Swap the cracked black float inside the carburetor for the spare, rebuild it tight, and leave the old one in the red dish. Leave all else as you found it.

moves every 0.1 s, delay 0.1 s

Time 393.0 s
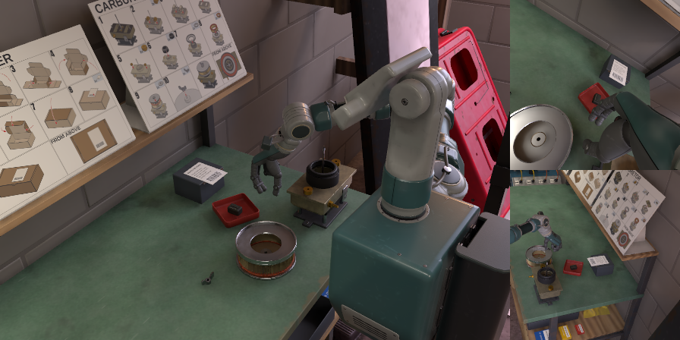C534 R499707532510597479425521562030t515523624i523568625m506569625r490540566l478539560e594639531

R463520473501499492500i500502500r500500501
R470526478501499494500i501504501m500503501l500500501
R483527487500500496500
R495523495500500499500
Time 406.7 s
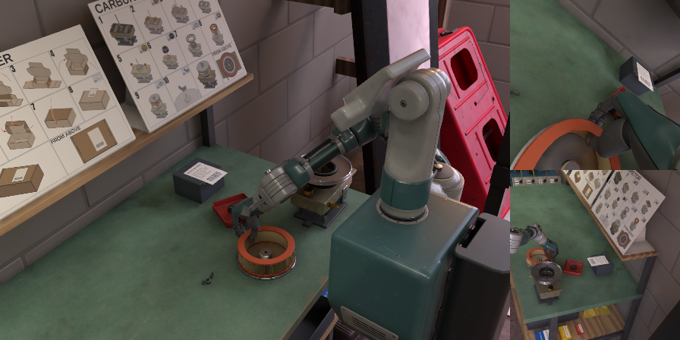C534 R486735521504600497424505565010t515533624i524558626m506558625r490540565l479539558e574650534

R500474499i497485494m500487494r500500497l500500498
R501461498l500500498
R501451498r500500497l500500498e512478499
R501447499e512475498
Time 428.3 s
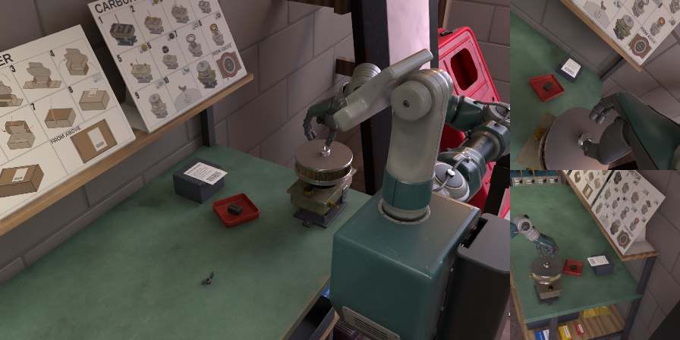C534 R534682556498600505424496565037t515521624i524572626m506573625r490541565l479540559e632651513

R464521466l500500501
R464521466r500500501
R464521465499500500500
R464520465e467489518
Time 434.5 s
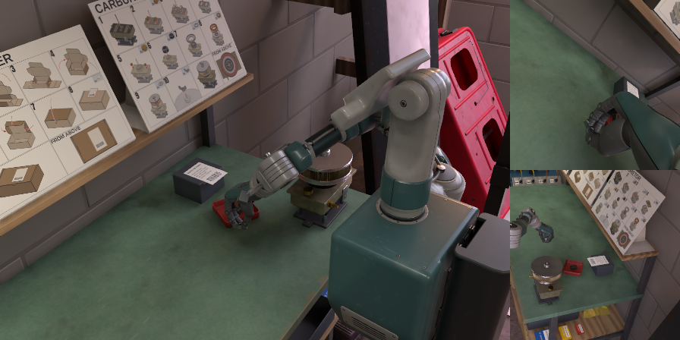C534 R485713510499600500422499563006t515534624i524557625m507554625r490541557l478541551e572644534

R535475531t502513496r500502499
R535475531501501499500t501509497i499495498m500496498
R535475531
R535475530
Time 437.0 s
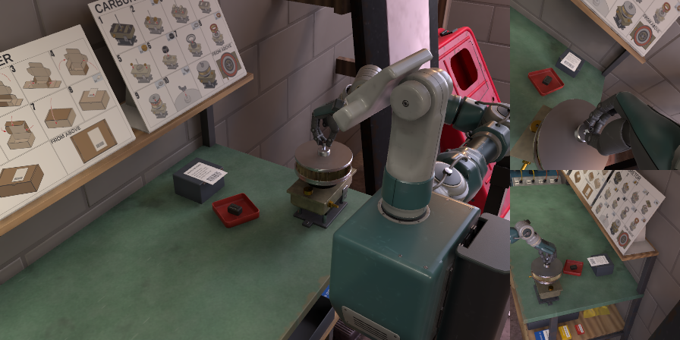C534 R540686561500600500424500565006t515534625i524557625m507554625r490543556l478542551e633651512

R500504498
R500502498
R500501498
hold
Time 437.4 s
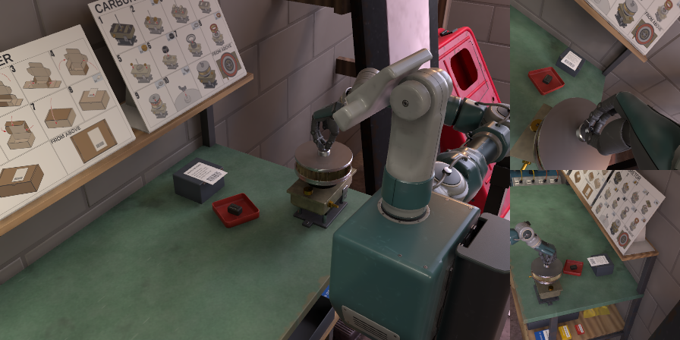C534 R540688561500600500424499565006t515535625i524557625m507554625r490543556l478542551e633651512

hold
Rt501505498i499497499m500497498
Rt500499500i500499500m500499500
Ri500501500m500501500
Rt500499500i500502500m500502500
Rt500498500i500503500m500502500
Rt500497500i500503500m500503500
Rt500494500i500506500m500510500r500498504l500499501
Rt500496500r500499504l501498505
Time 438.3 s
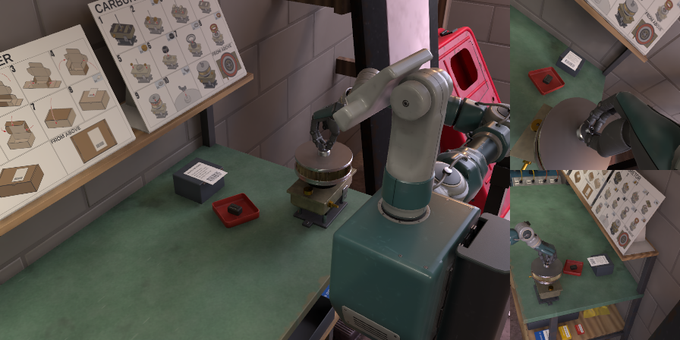C534 R540688561500600500424499565013t515531625i524561625m507557625r490543556l478542551e633651512

Rm500506500r500498507l500499504
Ri499501500l500499503
R500495499m500499500r500501503l500500502
R500488498t500501500r500500502
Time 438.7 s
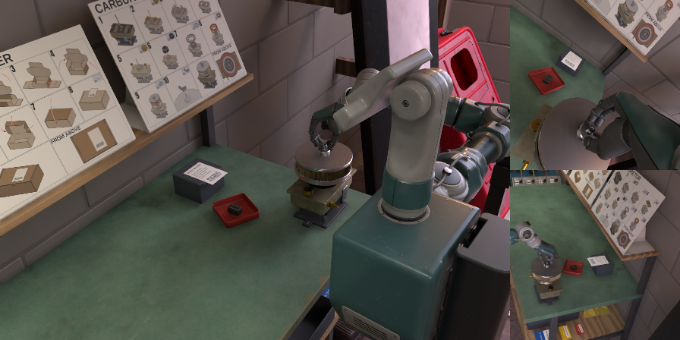C534 R540688561500600500424499565023t515528625i524565625m507566625r490541563l478540555e633651512

R500484498r500500502l500500502
R500484498
R500488498r500499501l500500502
Rr500499501
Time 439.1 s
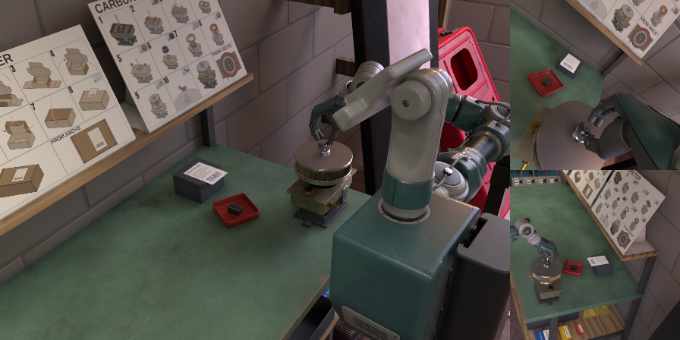C534 R540683561500600500424499565022t515528625i523565625m507565625r490541565l478540558e633651513

Rl501500501
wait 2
Rt500499500i500502501
Rt500490501i499512502m499492494
Rt500476502i497526502m498481477
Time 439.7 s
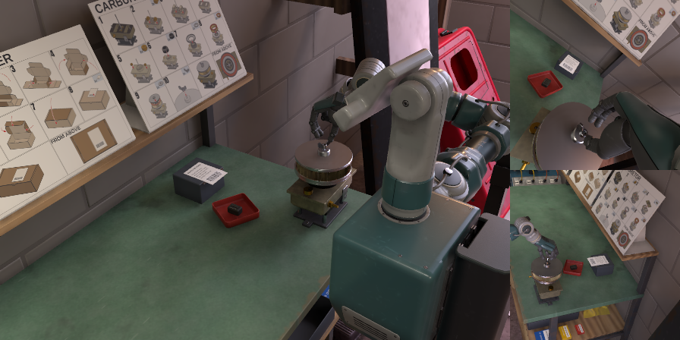C534 R540682561500600500424499565022t515528625i523566625m507565625r490540566l479540559e632651513

Rt500466499i496533499m499480461
Rt500470497i494527496m500489464
Ri497514496m501498475
Rt500492498i496505498m501500487
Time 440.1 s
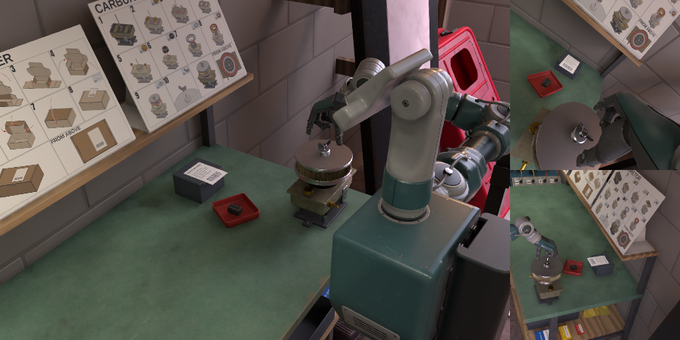C534 R540682561500600500424499565061t515496625i519601626m505543587r490540566l479540559e632651513

Rm500500494
hold
R502498496t500505501i499493501
R506497493t500511501i500489501
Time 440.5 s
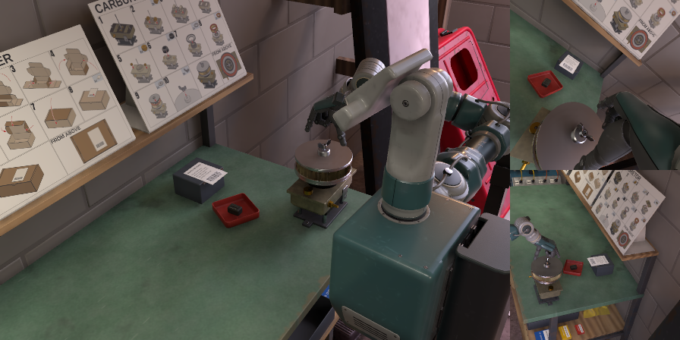C534 R540682561500600500424499565072t515488623i515605624m506544575r490540566l479540559e632651513

R508496491t500512501i500489501
R508495491t500513500i500489500
R505496493t500512500i500488500
Rt500502500i500497500
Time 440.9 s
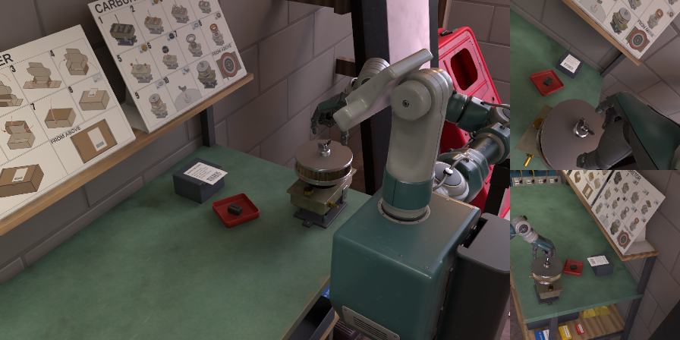C534 R543680558500600501424499565051t515502624i515591625m506544575r490540566l479540559e635652511

Rt500508500i500493500m500500498r500501499l500500499
Rt500504500i500497500m501500500r500501500l500500501
Ri500495500m501500500l500499500
R501500499i499500500m500500501r500500501l500499501
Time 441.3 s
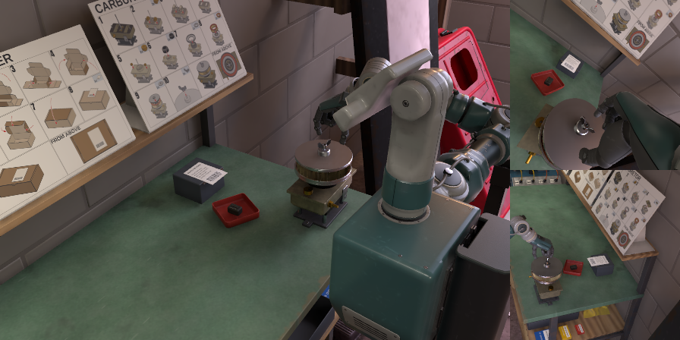C534 R543680558500600500424499565037t515511624i515582625m506544573r490540565l479540559e635652510

R504504501i500501500
R506508503i500501500
R506510502
R504511501
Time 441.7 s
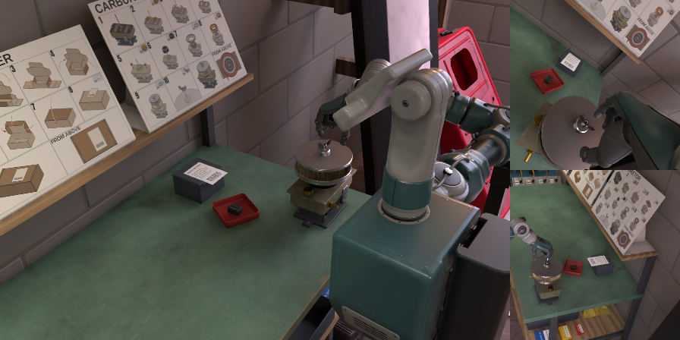C534 R544682559500600500424500565037t515511624i515582625m506544574r490540566l478539560e636652509

R502512500
R501511499
R506507498
R512503496
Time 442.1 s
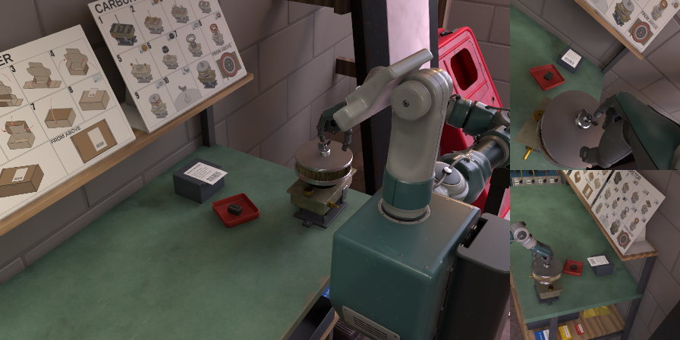C534 R546687560500600500424500565037t515511624i515582625m506544574r490540566l478539560e637653508

R514500493e510508488
R512499489
R507500486
R503500484i500496500
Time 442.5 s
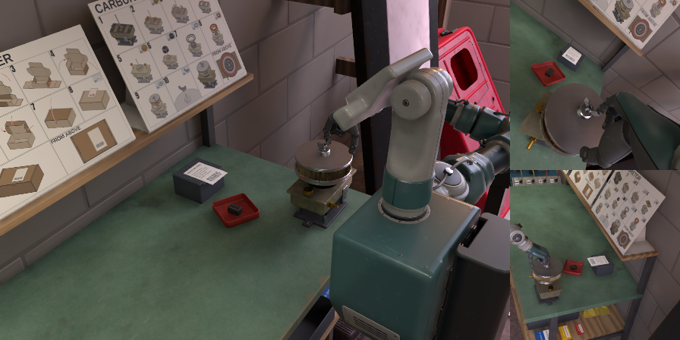C534 R551688557499600500424499565038t515511624i515585625m506544574r490540566l478539560e641655504

R498500484
R493500484i501495500
R489500487i502495500
R485500491i502495500
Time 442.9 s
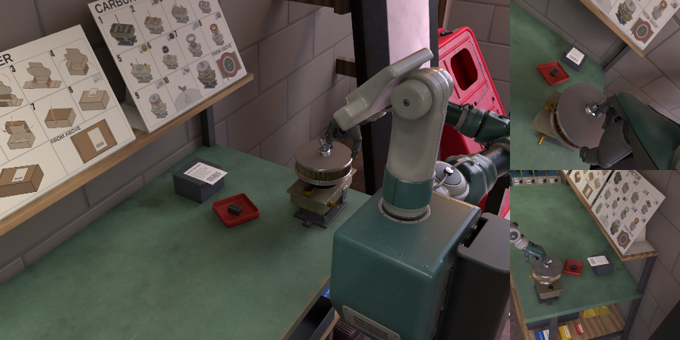C534 R550688552499600501425499566038t515511624i514584625m506544574r490540566l478539560e643656502

R483500497
R484500502
R487500508i501502501
R490500512i501504501
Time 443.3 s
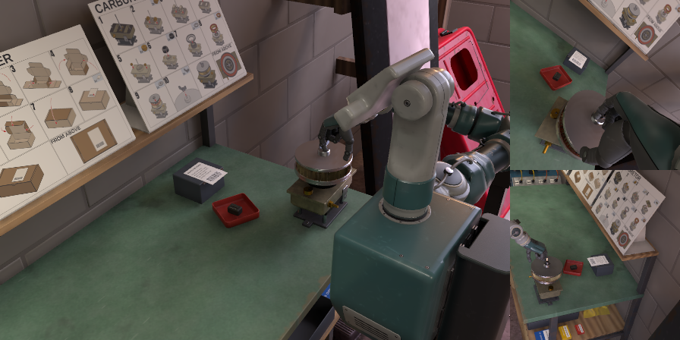C534 R545688550499600501424499566035t515511624i515577625m506544574r490540566l478539560e639654506

R495500513i501505501
R500500514i500506500
R506499513
R511499510i499505499
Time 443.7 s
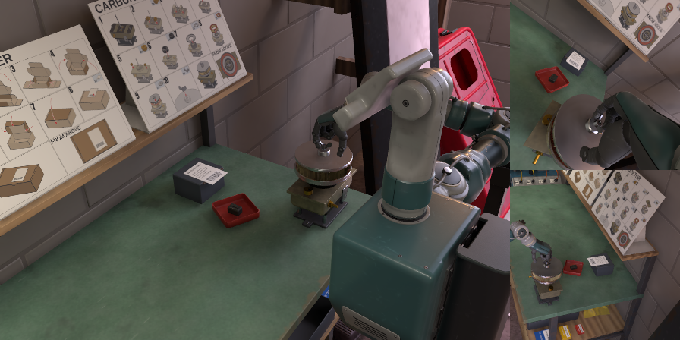C534 R542688556500600500424499565036t515511624i517580626m506544574r490540566l478539560e636652509

R514499506i498504499
R516500501
R515500495i498499500
R514499491i498497500e510508488
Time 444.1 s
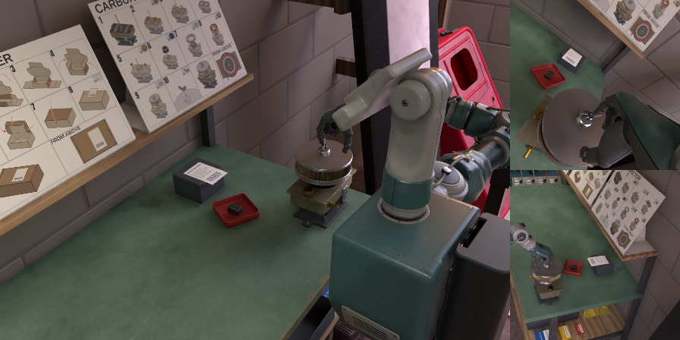C534 R547688559499600500424499565039t515511624i516587625m506544574r490540566l478539560e639653507

R510499487i499495500
R505499484i500493500
R500499483i500492501
R495500484i501493501
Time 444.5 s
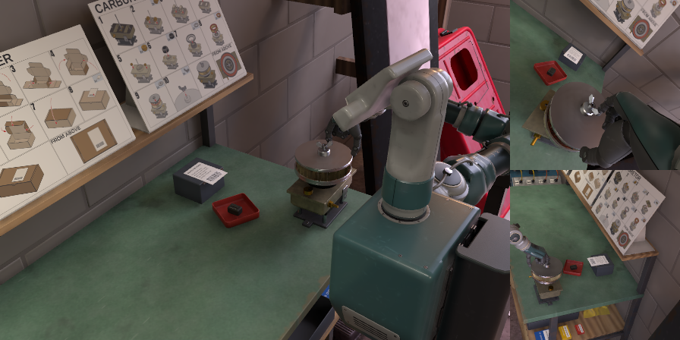C534 R551688555499600501424499565039t515511624i514587625m506544574r490540566l478539560e642656502

R490500486i501494500
R487500490i502495500
R484500495i502497500
R483500500i502500500
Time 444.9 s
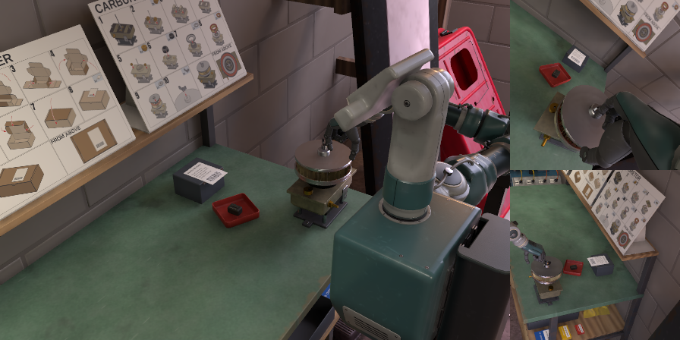C534 R549688550499600501425499566035t515511624i514579625m506544574r490540566l478539560e642655503

R485500505i501502500
R488500510i501504500
R493500513i501506500
R498500514i500507500
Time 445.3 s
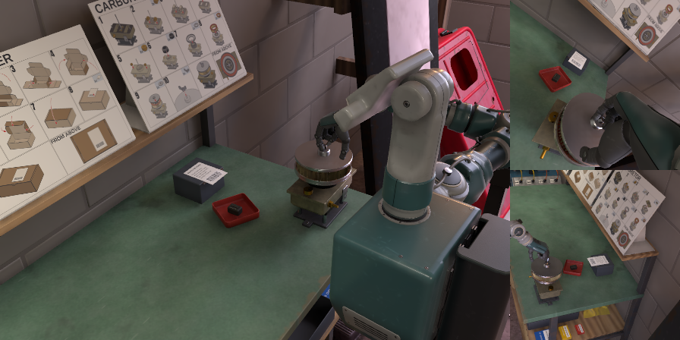C534 R543688552500600500424499565034t515511624i516577625m506544574r490540566l478539560e638653508

R504500513
R509500511i499505500
R513499508
R515499504i498503500
